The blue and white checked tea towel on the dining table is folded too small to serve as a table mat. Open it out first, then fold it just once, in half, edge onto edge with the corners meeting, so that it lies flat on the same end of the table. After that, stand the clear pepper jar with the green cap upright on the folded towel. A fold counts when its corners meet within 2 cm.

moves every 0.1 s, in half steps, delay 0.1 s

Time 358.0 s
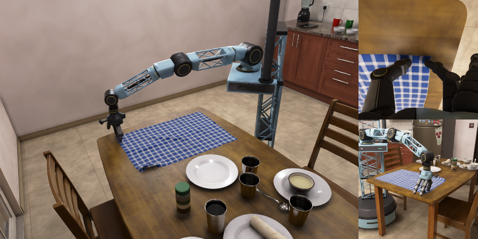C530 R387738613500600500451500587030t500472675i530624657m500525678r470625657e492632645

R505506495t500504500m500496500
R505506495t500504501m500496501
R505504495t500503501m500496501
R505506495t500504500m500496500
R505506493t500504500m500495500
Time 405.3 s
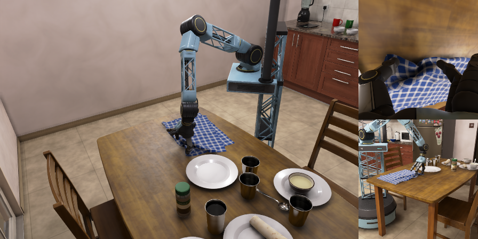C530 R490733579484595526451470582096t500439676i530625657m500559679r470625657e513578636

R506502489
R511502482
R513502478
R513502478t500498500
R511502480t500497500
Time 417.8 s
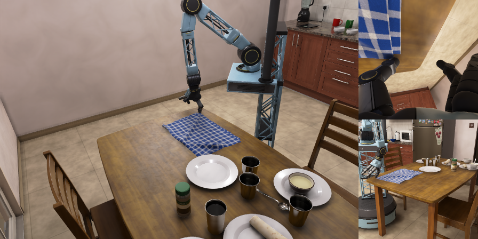C530 R513733702501592539434471569096t500439676i530625657m500559679r470625657e512554689

hold
hold
hold
Rt500501500
hold
hold
R498500502
hold
Rt500500501
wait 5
Rt500499500
hold
hold
hold
Rt500499499
hold
hold
Rt500499500
hold
hold
hold
hold
Rt500498500
hold
hold
Rt500498501
hold
R500500500
R500492500
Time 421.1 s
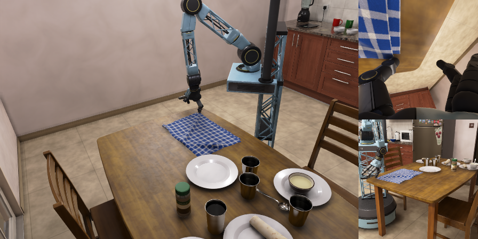C530 R513733702501592540434471569096t500439676i530625657m500559679r470625657e512554689

R502486498
R505488491t500500499
R508498485
R506508487
R503514493t500501500
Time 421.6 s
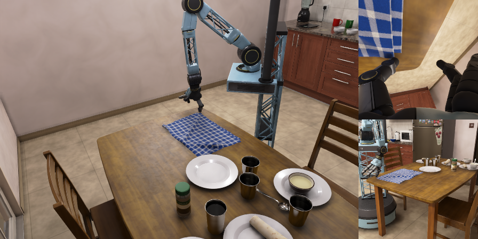C530 R513731700500592540434470569097t500438676i530625657m500559679r470625657e513553687

R500512500
hold
R493504507500498500500
R487504510
R484502515502496500500
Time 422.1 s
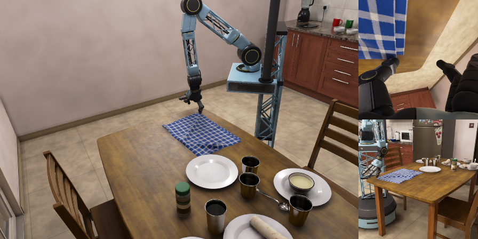C530 R513733700501592540433471569097t500438676i530625657m500559679r470625657e512554688

R482502515502496502500
R482502515
R482502515503496504500
R482502513
R483502511502496502500t500502501
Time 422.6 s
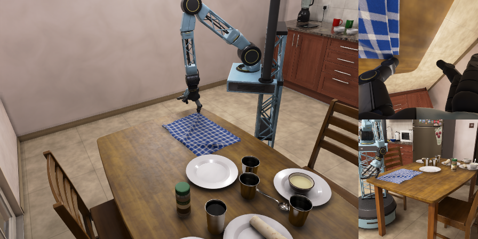C530 R509733704500592540431471566098t500437676i530625657m500559679r470625657e512554690

R489502508t500503501
hold
hold
hold
R498500502t500503500
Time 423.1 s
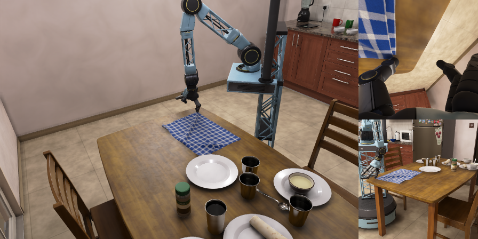C530 R508733705500592540430471566098t500438676i530625657m500559679r470625657e512554691

R498484502
R498462500t500503500
R495444495t500501500
R486442486500500502500t500499500
R467458469499502504500
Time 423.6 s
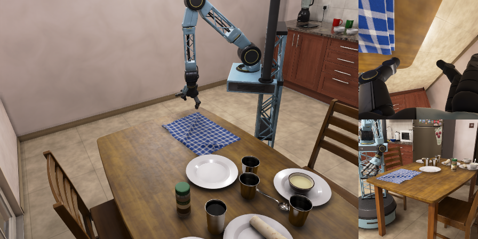C530 R506724704498592540430470565095t500440676i530625657m500559679r470625657e520546691

R448474451495504505500
R432486438493504507500
R422490431491504509500
R422494427490504512500
R422496425490504512500
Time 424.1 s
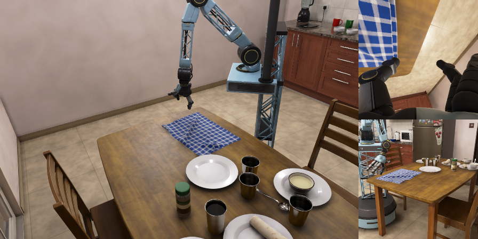C530 R490719688493593535435469570096t500440676i530625657m500559679r470625657e521545690

R420500428490506512500
R420502428492506511500e482520478
R420504429492504511500e480522475
R424506427491504509500e478524475
R426508431491504509500
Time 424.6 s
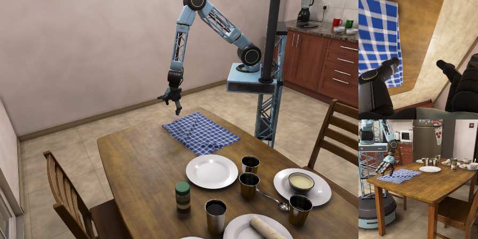C530 R470720670487595529441469575096t500440676i530625657m500559679r470625657e516550686

R434508438491504509500
R448506451493502509500
R463504467
R479502483499500504500
hold
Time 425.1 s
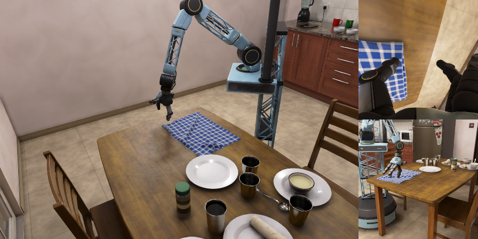C530 R457722659482595525444469577096t500440676i530625657m500559679r470625657e511555682

R500500500498500502500
hold
hold
hold
hold
hold
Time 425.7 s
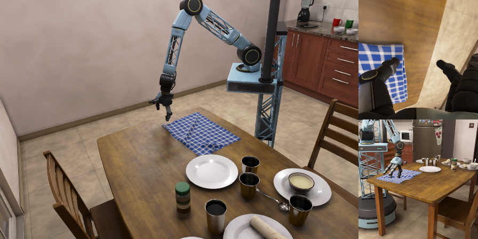C530 R457722659482595525445469577096t500440676i530625657m500559679r470625657e512555682

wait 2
R496518501
R490536502
R488546504
R490536504
R496524501
R496516501
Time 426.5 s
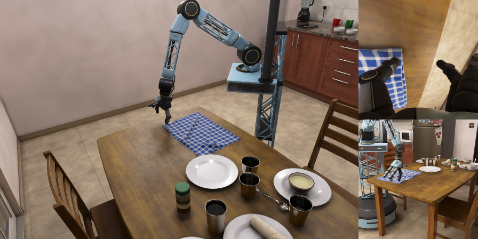C530 R455730660482595525445469577096t500440676i530625657m500559679r470625657e507562680

R498512500
R500510502
R500506500
hold
R500500500
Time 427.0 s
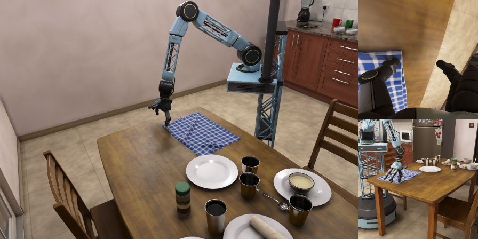C530 R455733659482595525445469577096t500440676i530625657m500559679r470625657e506563680

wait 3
R500500500
hold
hold
Rt500499500
hold
hold
R496500499
R491500497
R490500498
R490500498
